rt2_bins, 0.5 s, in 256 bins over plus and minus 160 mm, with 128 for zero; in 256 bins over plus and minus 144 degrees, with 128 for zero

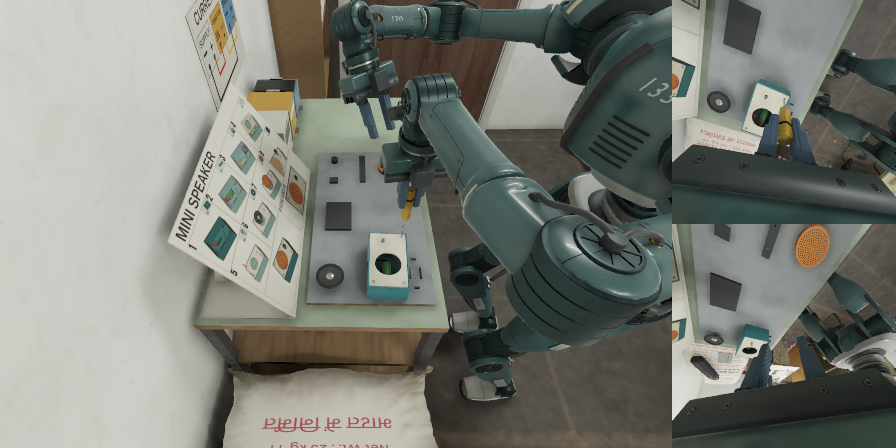R 457 -133 1021, -31 39 -87, -77 -64 -1, 37. L 414 53 1001, 0 -1 -100, -99 -14 0, 16. Base. Camera 517 496 1489, 5 -62 -78, -100 -4 -3

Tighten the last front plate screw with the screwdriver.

0 128 128 128 128 128 128 170 127 127 128 128 128 184 255 128 128 128
